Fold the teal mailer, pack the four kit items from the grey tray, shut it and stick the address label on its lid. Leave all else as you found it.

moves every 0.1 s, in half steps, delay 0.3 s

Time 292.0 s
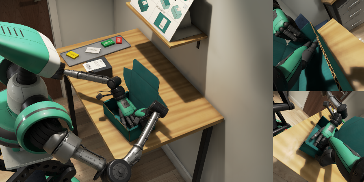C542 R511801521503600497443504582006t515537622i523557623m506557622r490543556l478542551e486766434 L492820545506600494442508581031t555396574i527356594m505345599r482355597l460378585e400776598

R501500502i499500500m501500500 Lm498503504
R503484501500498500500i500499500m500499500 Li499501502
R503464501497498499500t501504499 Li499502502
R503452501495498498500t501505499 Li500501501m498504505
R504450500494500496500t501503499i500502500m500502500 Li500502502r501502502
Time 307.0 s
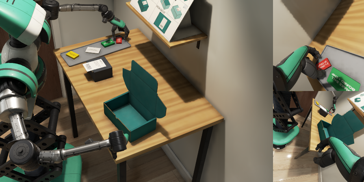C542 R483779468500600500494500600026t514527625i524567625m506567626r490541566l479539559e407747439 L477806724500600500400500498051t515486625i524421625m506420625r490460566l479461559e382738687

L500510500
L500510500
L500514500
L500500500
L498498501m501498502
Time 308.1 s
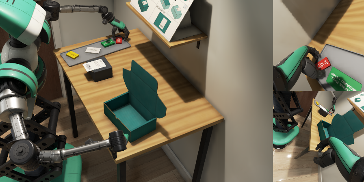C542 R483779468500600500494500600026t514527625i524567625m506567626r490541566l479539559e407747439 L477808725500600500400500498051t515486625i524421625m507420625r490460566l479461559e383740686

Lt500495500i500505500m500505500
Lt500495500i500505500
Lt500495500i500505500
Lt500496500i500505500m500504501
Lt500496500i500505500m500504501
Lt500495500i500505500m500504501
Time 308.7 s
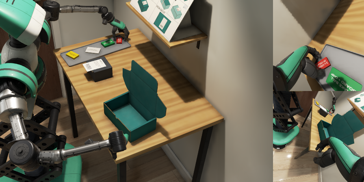C542 R483779468500600500494500600026t514527625i524567625m506567626r490541566l479539559e407747439 L478808724501600500400501498043t515482625i524426625m507423625r490460566l479461559e383740686

Lt500495500i500505500m500505500
Lt500498500i500501500m500505500
Lt500500499m500505500
Lm500505500
Lt500494499i499504499m500501499
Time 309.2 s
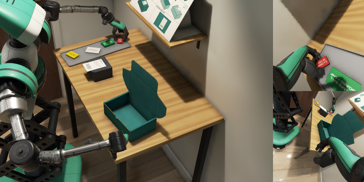C542 R483779468500600500494500600026t514527625i524567625m506567626r490541566l479539559e407747439 L477808724501600500400501498032t515477625i524431626m507429625r490460566l479461559e383740686

Lt501486498i499507499m500503499r500499498l500499498
Lt501479496i499510498m499506498r500500497l501500497
Lm499507497r500500497l501499497
Lr500500497l501499498
L501504502t501485497i499509498m500506498r500500497l500500498
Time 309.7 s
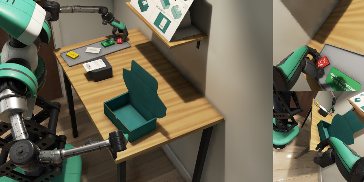C542 R483779468500600500494500600026t514527625i524567625m506567626r490541566l479539559e407747439 L477809724500600500400500498030t515476624i524431626m507431625r490460564l479461557e383740686

Lt501491498i499506498m500502499r500500497l500500498
Lt501492498m500501500r500499498l500499498
hold
Li499505499r500499500l500500501
hold
hold
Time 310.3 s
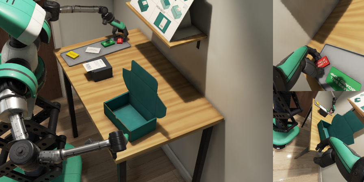C542 R483779468500600500494500600026t514527625i524567625m506567626r490541566l479539559e407747439 L477809724500600500400500498031t515477624i524431625m506431625r490459560l478460554e383740686

L498466501
L498430496502500499500
L493422468502504499500m500502500r500500501
L485438431500510500500t500497500i500502500m500503500
L481460409500514500500t499501502i501502501m500503501r500501506l501501505
L485482436500510500500m500503501
L494496474t499499501i500503500m500504500
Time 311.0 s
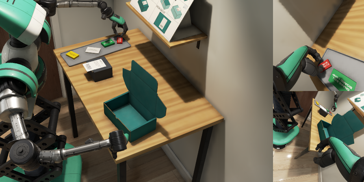C542 R483779468500600500494500600026t514527625i524567625m506567626r490541566l479539559e407747439 L476795717500600501400500502018t516468623i523436624m506434625r490459561l478460555e376729688

Lt500496500i500505500m500505500l500500501
Lt500495500i500505500m500505500
Lt500496500i500504500m500505500
Lt500496500i500505500m500505500
Lt500496500i500505500m500505500
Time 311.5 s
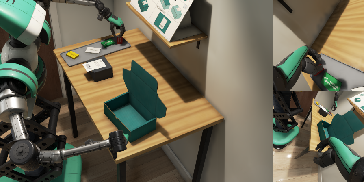C542 R483779468500600500494500600026t514527625i524567625m506567626r490541566l479539559e407747439 L474793709500600501400500506010t515466624i524441625m506440625r490460566l479461560e373722687

Lt500496500i500505500m500505500
L498500501500504500500t500504500i500495500m500496500
L490502503500516500500t500511500i500488500m500489500
L483504506500528500500t500516500i500485500m500483500
L481506507500534500500t500518500i500482500m500482500
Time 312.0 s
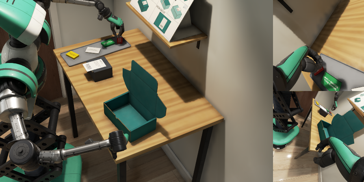C542 R483779468500600500494500600026t514527625i524567625m506567626r490541566l479539559e407747439 L474793709500600501400500507000t515461624i524447625m506446625r490460566l479461560e373723688

L481506507500536500500t500518500i500481500m500482500
L481506507500536500500t500517500i500482500m500484500
L483504506500534500500
L481504507499534503500
L480506505499536503500
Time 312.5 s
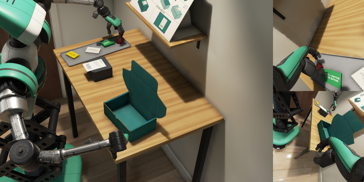C542 R483779468500600500494500600026t514527625i524567625m506567626r490541566l479539559e407747439 L469794711501600501408501539058t515489625i524416626m506417625r490460566l479461560e374726688

L481506507500536500500
L481506507500534500500
L481506507501534502500
L481508507501534502500
L485508505501534502500
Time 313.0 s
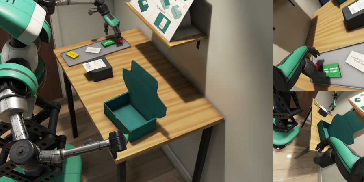C542 R483779468500600500494500600026t514527625i524567625m506567626r490541566l479539559e407747439 L464795713501600500423500564064t515493625i524414626m506414625r490460566l479461560e379732687

L487516505499532503500
L490534503
L494546501500506500500
L496534502
hold
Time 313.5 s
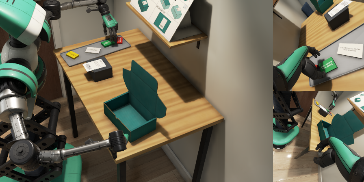C542 R483779468500600500494500600026t514527625i524567625m506567626r490541566l479539559e407747439 L461800714500600500443500582064t515493625i524414626m506414625r490460566l479461560e386740686

hold
hold
L499502498
L501506497
L500510496500502500500
L502510495
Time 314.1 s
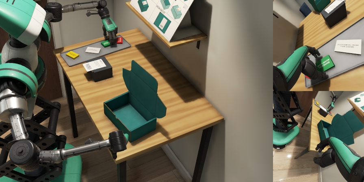C542 R483779468500600500494500600026t514527625i524567625m506567626r490541566l479539559e407747439 L460804714500600500443500582064t515493625i524414626m506414625r490460566l479461560e386741685

L503510496
L501510497
L499510498
L500510500
L500510500
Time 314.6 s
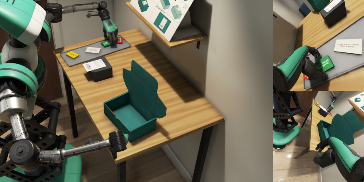C542 R483779468500600500494500600026t514527625i524567625m506567626r490541566l479539559e407747439 L461807713500600500444500583064t515493625i524414626m506414625r490460566l479461560e387742685

L500510500
L500512500
L500512500
L500498500
Lm500499500
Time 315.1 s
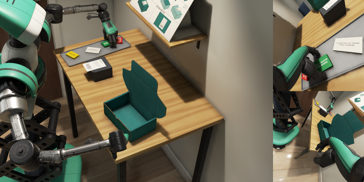C542 R483779468500600500494500600026t514527625i524567625m506567626r490541566l479539559e407747439 L461810713500600500444500583064t515493625i524414626m506414625r490460566l479461560e387744685

hold
hold
hold
hold
L500504500
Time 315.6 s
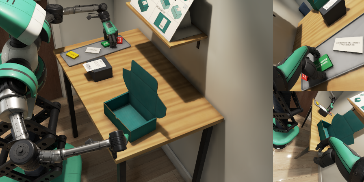C542 R483779468500600500494500600026t514527625i524567625m506567626r490541566l479539559e407747439 L461810713500600500444500583064t515493625i524414626m506413625r490460566l479461560e387744685

L500508500t500498500i500502500m500503500
Lt500496500i500505500m500505500
hold
Lt500496500i500505500m500505500
Lt500495500i500505500m500505500
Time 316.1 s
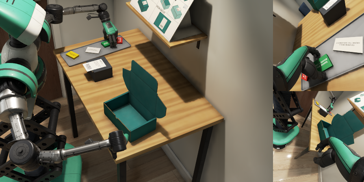C542 R483779468500600500494500600026t514527625i524567625m506567626r490541566l479539559e407747439 L461810713501600500444500583063t515493625i524414625m506415625r490460566l479461560e388744685

Lm500505500
Li500505500m500505500
Lt500495500i500505500m500505500
Lm500504500
Lt500495500i499505500m500504500
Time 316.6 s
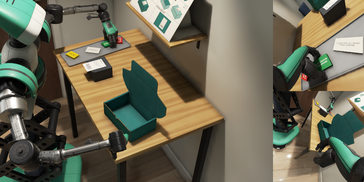C542 R483779468500600500494500600026t514527625i524567625m506567626r490541566l479539559e407747439 L461810713501600500444500583054t515490625i524418625m506424625r490460566l479461560e388744685

Lt499500500i499505500m500499500
hold
Li500505500
Li500505500
Li500505500
Li500505500
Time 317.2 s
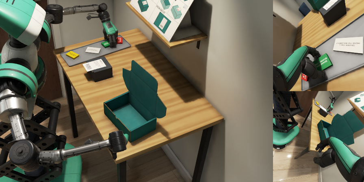C542 R483779468500600500494500600026t514527625i524567625m506567626r490541566l479539559e407747439 L461810713501600500444500583051t515489625i524421626m506425625r490460566l479461560e388744685

Li500506500
hold
Li500506500
Li500506500
Li500507500
Lt501500500i499507499
Li499508499
Lt501495500i499504499m500501500
Lt501488499i499506499m500504499r500500498l500500498
Lt501481498i499509498m500507498r500500497
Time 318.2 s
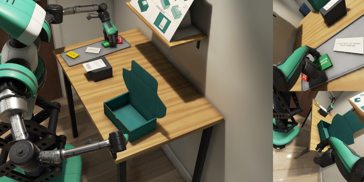C542 R483779468500600500494500600026t514527625i524567625m506567626r490541566l479539559e407747439 L461810713501600500444501583049t515490625i524427626m506424625r490460566l479461560e388744685

Lt501481498i499511498m500507498l501500497
Lt501481497i499513497m500508498r500500497
Lr500500497l501499497
hold
Li499512498r500500497l500500498
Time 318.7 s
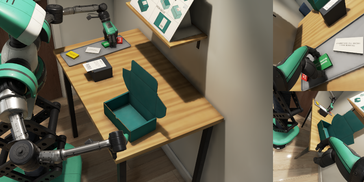C542 R483779468500600500494500600026t514527625i524567625m506567626r490541566l479539559e407747439 L461810713501600500444501583045t515487624i524427626m506426625r490460563l479461557e388744685

L499502503l500500498
L497480504501502502500r500500497l500500498
L498452501
L498426483501500502500r499499498l500499498
L499420458
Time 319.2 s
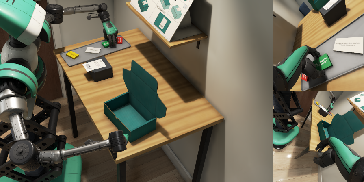C542 R483779468500600500494500600026t514527625i524567625m506567626r490541566l479539559e407747439 L461808713500600500444500583045t514487624i525428626m507426625r491460559l479460553e387743685

L500440428
L502466405r500498499l500499499
L500482393
L499482391
L500482393
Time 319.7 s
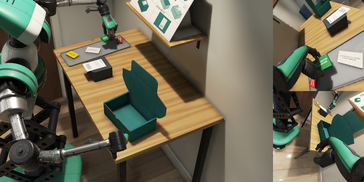C542 R483779468500600500494500600026t514527625i524567625m506567626r490541566l479539559e407747439 L461793699499600501445498583045t514487624i525428626m507426625r490459557l478459551e377729688

L500482393
L500482393499498498500
L501482392
L502482394
L502482394
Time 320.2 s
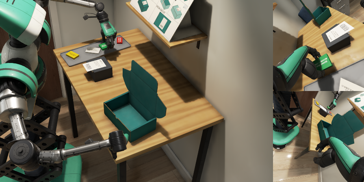C542 R483779468500600500494500600026t514527625i524567625m506567626r490541566l479539559e407747439 L461788671499600501444498583045t514487624i525428626m507426625r490458556l478458551e371717687

L504486393
L506492392
L508496391497498499500
L509498393
L509498393
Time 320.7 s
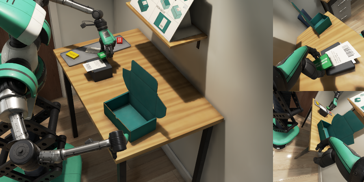C542 R483779468500600500494500600026t514527625i524567625m506567626r490541566l479539559e407747439 L462785642499600501444498583045t514487624i525428626m507426625r490458556l478458551e373720687

L510500392e560604486
L510500392
L510498392
L510500390
L510500392
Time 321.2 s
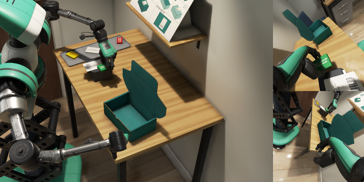C542 R483779468500600500494500600026t514527625i524567625m506567626r490541566l479539559e407747439 L464785613499600501443499582045t514487624i525428626m507426625r490458556l478458551e387744685

L513500393
L518500394499498498500
L532502399
L546504405
L556506411t503481497m499508498r500499500
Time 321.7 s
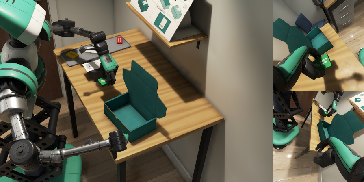C542 R483779468500600500494500600026t514527625i524567625m506567626r490541566l479539559e407747439 L468785584499600501443499582045t514487624i525428626m507426625r490458556l478458551e409762669

L562508415
L568510417
L563508421
L538504452
L514502484
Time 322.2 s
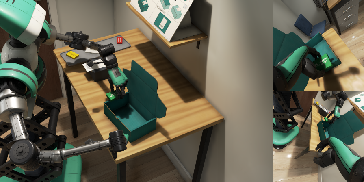C542 R483779468500600500494500600026t514527625i524567625m506567626r490541566l479539559e407747439 L483787560499600501442499582045t515487624i525428626m506427625r490457556l478458551e427766647

hold
hold
hold
hold
L506530499
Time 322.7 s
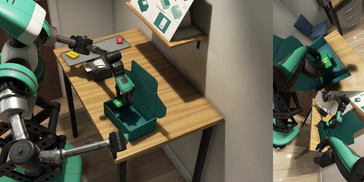C542 R483779468500600500494500600026t514527625i524567625m506567626r490541566l479539559e407747439 L488787554500600500442499582045t515487624i525428626m506427625r490457556l478458551e431766640

L511562499
L511576499
L510570497t501481497
L508556498499500498500
L502542499
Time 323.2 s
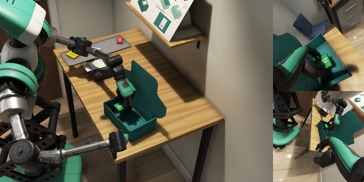C542 R483779468500600500494500600026t514527625i524567625m506567626r490541566l479539559e407747439 L490798554499600500442499582045t515487624i525428626m506427625r490457556l478458551e429769639

L500532500
L498528501
L500518500
L500506500t501486499i499509499m500506499
Lt500495500i499503500m500502500
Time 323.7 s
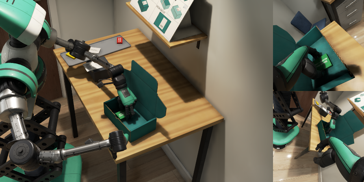C542 R483779468500600500494500600026t514527625i524567625m506567626r490541566l479539559e407747439 L491810553500600500442500582045t515487624i525428626m506427625r490457556l478458551e426773639

Lt501500500i500499500m500499500
Lt500501500i500498500m500498500
Lt500501500i500497500m500497500
Lt500501500i500496500m500497500
Lt500504500i500491500m500493500r500501501l500501501
Lt500506500i500485499m500492500r500500503
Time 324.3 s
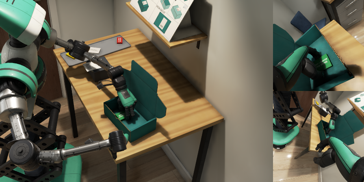C542 R483779468500600500494500600026t514527625i524567625m506567626r490541566l479539559e407747439 L491810553500600500442500582049t515490624i525427626m506425625r490457556l478458551e426773639

Li499485499m500493500r500501504l500501504
Lt501503500i499489499r500503505l500501503
L500496500i499499500r500502506l501501506
L500478500t500498500i500503501r500501506l501501506e509488504
L500454500t500491500i500507501m500503500r500500503l501501503
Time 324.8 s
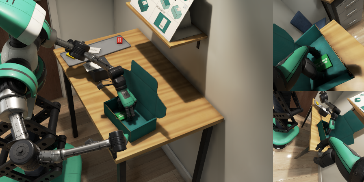C542 R483779468500600500494500600026t514527625i524567625m506567626r490541566l479539559e407747439 L491810553500600500442500582067t515495624i524410625m506416625r490459560l478460554e426773639

L499436503t500484499i500508500m500506499r500499498l500500499
L497428504t500500499i500499500m500499500r500500501l500500501
L496422506t500504500i500499500
L490420512t500499501i500503500m500502501
L469442540501494502500i500504500
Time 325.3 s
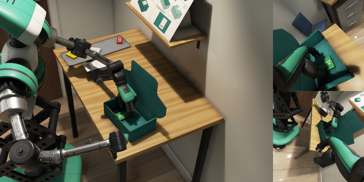C542 R483779468500600500494500600026t514527625i524567625m506567626r490541566l479539559e407747439 L491798554500600500442500582052t515485624i523417625m506419625r490459564l479461558e429769640

L446470570501490502500t500495500i500505500m500505500
L432488588500488500500i500501500m500501500r500500499
L431488591500486500500t500493499i500504500m500504499r500500498l500500498
L437490592499486503500t500499500i500501500m500501500r499500500l500500499
L446492588499486503500t500494499i500504499m500504499r500500499
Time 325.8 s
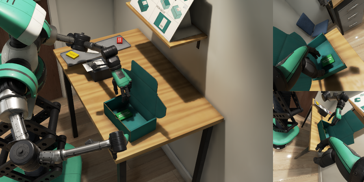C542 R483779468500600500494500600026t514527625i524567625m506567626r490541566l479539559e407747439 L481785566501600500438501578049t515484625i524420626m506421625r490460566l479461560e424766652

L467496555t500503500i500501500m500499500r500500501l500500501
L488498520
Li500499500
L502500499503500501500
hold
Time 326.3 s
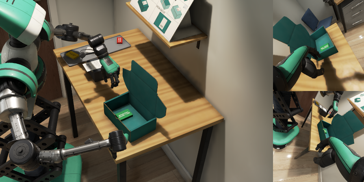C542 R482779468500600500494500600026t514527625i524567625m506567626r490541566l479539559e407747439 L470783583501600499431501572044t515482624i524423625m506423625r490460566l478461559e410763668

L498500501
L497500508500498500500
L492500547500490500500e464478536
L486498588498484501500e430456562
L485498608497480504500e414440570
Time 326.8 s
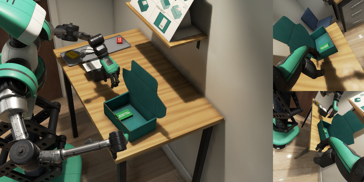C542 R483779468500600500494500600026t514527625i524567625m506567626r490541566l479539559e407747439 L469783585500600500430500571046t515484624i524423625m506422625r490460566l478461560e410763668

L487500612496480506500
L491500612496480506500
L493500611499480503500
L490500610504480498500
L488500609504478496500
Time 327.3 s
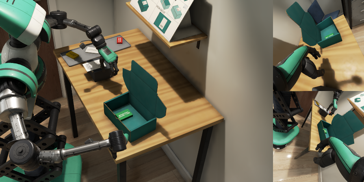C542 R483779468500600500494500600026t514527625i524567625m506567626r490541566l479539559e407747439 L466783610497600498419499559046t515484624i524423625m506422625r490460566l478461560e388746684

L490498608503480496500
L491498612502480499500
L499502613502480499500
L503506613502480499500
L511512611501480502500
